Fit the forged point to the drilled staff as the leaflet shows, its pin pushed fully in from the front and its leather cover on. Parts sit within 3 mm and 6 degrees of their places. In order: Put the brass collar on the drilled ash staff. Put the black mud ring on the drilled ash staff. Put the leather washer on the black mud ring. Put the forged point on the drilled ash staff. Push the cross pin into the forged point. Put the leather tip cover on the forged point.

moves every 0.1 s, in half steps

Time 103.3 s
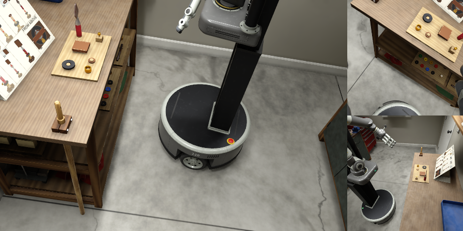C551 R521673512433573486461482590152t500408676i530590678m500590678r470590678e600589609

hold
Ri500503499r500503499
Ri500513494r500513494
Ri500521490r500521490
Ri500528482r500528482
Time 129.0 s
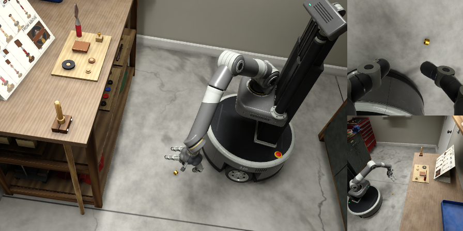C551 R569885475507599512414499551042t500467676i530625657m500532678r470625657e596749532

R493576540507466498500e473546493
R494574538509466499500
R495574539509466499500
R495576539509466499500
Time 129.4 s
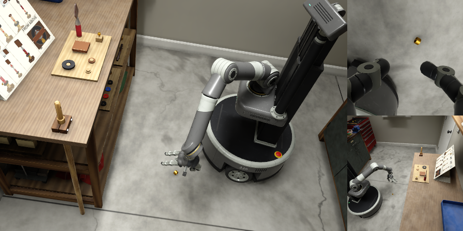C551 R568902484504598520403499526042t500467676i530625657m500532678r470625657e591760529

R495576539509466499500
R496574537508466501500
R496574537508466503500
R495574539508466503500
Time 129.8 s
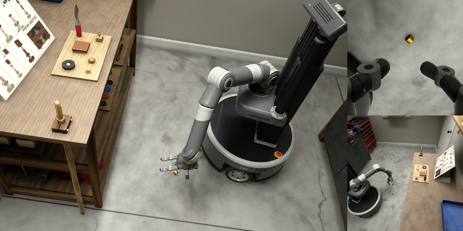C551 R567919493499596527400499500042t500467676i530625657m500532678r470625657e589770525

R495574539508466503500
R497574539508466503500e499550477
R497576541509466503500e504550476
R495576539509466505500e510552472
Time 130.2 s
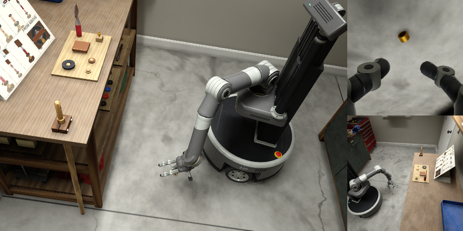C551 R566936502490594532404499474042t500467676i530625657m500532678r470625657e589782520

R496574537507466504500
R497574539507466504500
R497574539506466506500
R498574537506466506500
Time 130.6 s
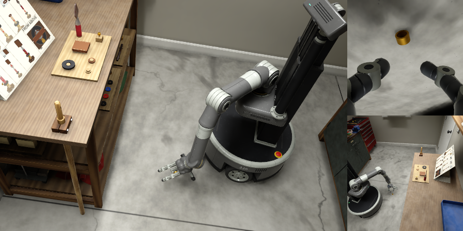C551 R565952510479592533414499449042t500466676i530625657m500532678r470625657e593794513

R496568537504468506500
R497550527503476505500
R499530516503486505500
R500514506501492504500
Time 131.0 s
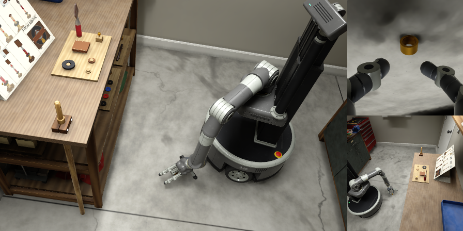C551 R564964516470590532425498434042t500466676i530625657m500532678r470625657e598804507

hold
hold
hold
R497514491501498498500
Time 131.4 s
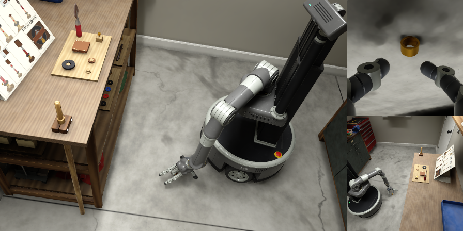C551 R564964516469590531426497433042t500466676i530625657m500532678r470625657e600805505

R495528484501494498500
R498532489
R502528494
R501524498
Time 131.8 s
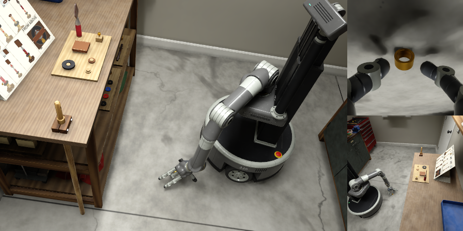C551 R563970514469590531427498431042t500466676i530625657m500532678r470625657e599812506

R500520500500500500500
R500512500
hold
hold
Rt500509500m500491500
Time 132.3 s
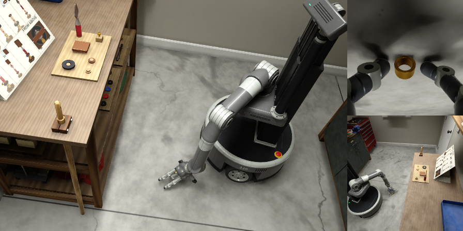C551 R564973514469590531427499431042t500467676i530625657m500532678r470625657e599815507

Rt500502499i500499501m500497499r500499501
Rt500505499i500496504m500493498r500496504
Rt500509498i500493506m500490497r500493506
Rt500509498i500493506r500493506
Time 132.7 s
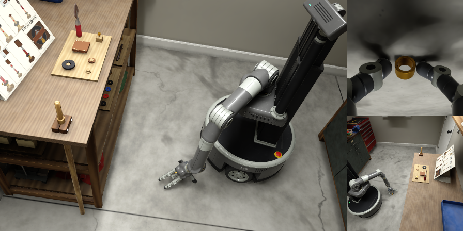C551 R564973514469590531427499431033t500469676i530623658m500526677r470623658e599815507

R498500499i500492506r500492506
Rt500505499i500492506r500492506
Ri500492506m500495499r500492506
Ri500492505r500492505
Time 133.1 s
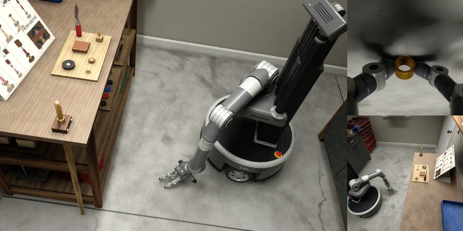C551 R563974514469590531427499431025t500474675i530613667m500522677r470613667e599815507

Ri500492505m500494498r500492505
Ri500492505m500493498r500492505
Rt500504499i500492505r500492505
hold
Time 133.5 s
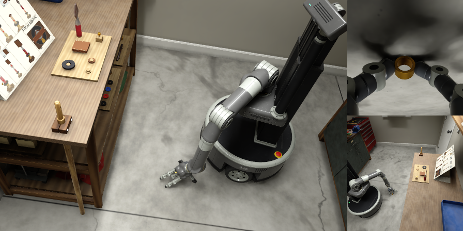C551 R563973514469590531427498431024t500474675i530605671m500522677r470604673e599814507

R499488502
R501464503t500506499i500496502m500492498
R497446495497506497500
R489440484491518490500i500499500
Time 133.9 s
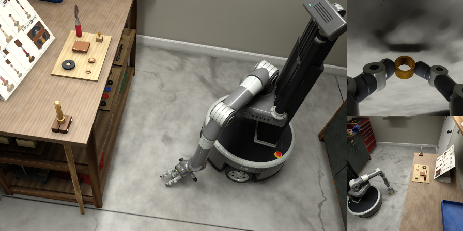C551 R563968514469590530427498432024t500474675i530600674m500522677r470600675e599807506

R480438477487526487500i500498501m500491497
R476436471484530486500
R474434464481532487500i500497501m500490497
R470434463481532487500
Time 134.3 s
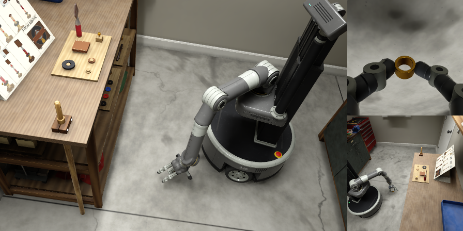C551 R559953507484596524414498450024t500475676i530598675m500522677r470600675e587794520

R471436461481530487500e452458579
R471436461479530489500t500506498i500498501e457466576
R471436461478532490500
R471436461477532492500
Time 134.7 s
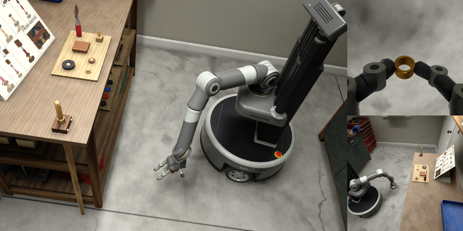C551 R554941499494599513405498468024t500475676i530596676m500522677r470600675e579785535

R472436459477532494500
R472434457477530494500
R474434459478530497500
R474434459477532499500
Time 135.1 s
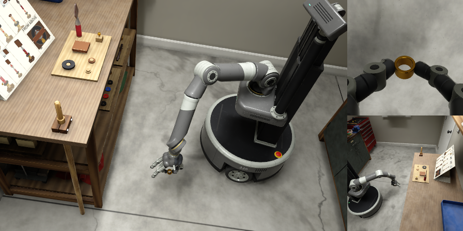C551 R548926490499600497400498492024t500475676i530595677m500522677r470600675e576777545

R474434458477530499500
R474434458477530501500
R475434456476530502500
R475432456478530503500e508462520
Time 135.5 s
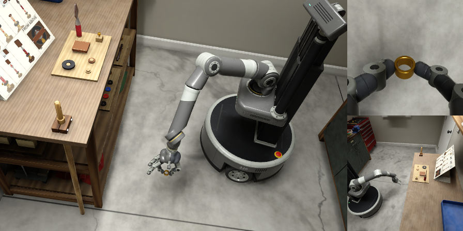C551 R542911480495598480401498516024t500475676i530595677m500522677r470600675e577768551

R474432458477530505500
R475430456477530507500
R475430454478530508500
R476430452480530510500
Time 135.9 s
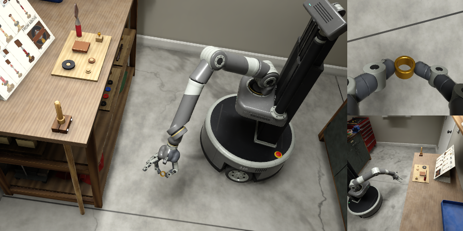C551 R535894468483592465409499541024t500475676i530595677m500522677r470600675e582758550

R475430454480530510500
R476428452482530511500
R475428454483530513500
R478430452482528515500
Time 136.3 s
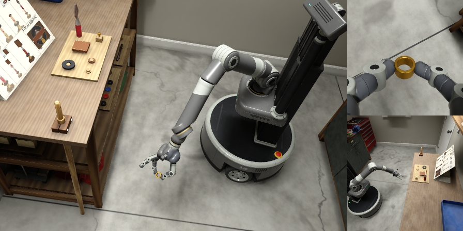C551 R530881459469586459419500559024t500475676i530595677m500522677r470600675e594747539

R477432456485528514500
R479434457487528515500
R479436457489526515500
R479436457489526515500
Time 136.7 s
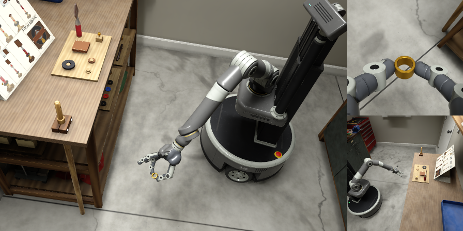C551 R525866449452577457434500575024t500475676i530595677m500522677r470600675e612742523

R478436459490526518500
R479436455492526518500
R478434452492526518500
R476430452491528520500
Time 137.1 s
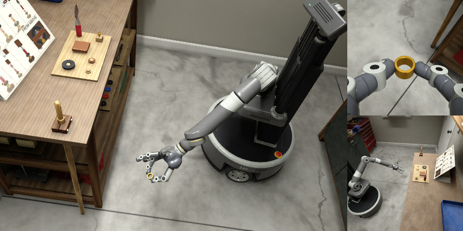C551 R518849439434566463451500587024t500475676i530595677m500522677r470600675e631745507

R476424447493530521500
R473418442492530523500
R472416440494530523500
R475424443497528522500
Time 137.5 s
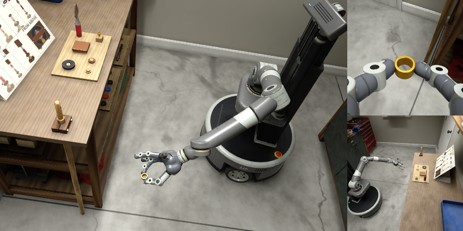C551 R512834429421555474469500595024t500475676i530595677m500522677r470600675e647760492

R483444456498522518500
R490466473497514514500
R494486487499506508500
hold
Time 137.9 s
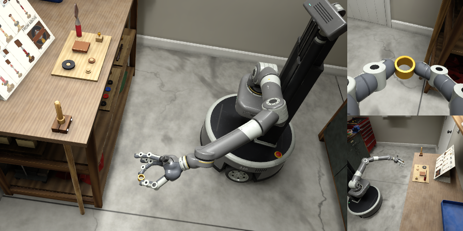C551 R509823421412546484483500598024t500475676i530595677m500522677r470600675e649772487

hold
hold
hold
R499496502
